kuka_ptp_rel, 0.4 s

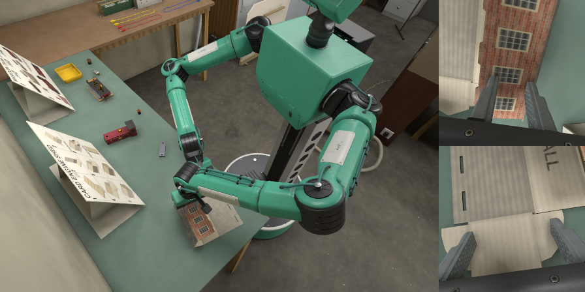R joints 60 27 -89 100 -110 48 -16, 505 59 18, 3 58 -81, 100 -5 0, 90. L joints 99 27 -120 94 97 -63 -30, 606 134 103, 1 0 -100, 100 -5 1, 32. Torso joints 686. Base. Camera 767 484 978, -36 -48 -80, -85 53 7

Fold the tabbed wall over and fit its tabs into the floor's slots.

R: GRIP(90.0)
L: PTP_REL {A1 -3.95, A2 -3.14, A3 2.89, A4 -11.55, A5 8.78, A6 -6.76, A7 -10.44}
L: GRIP(73.6)
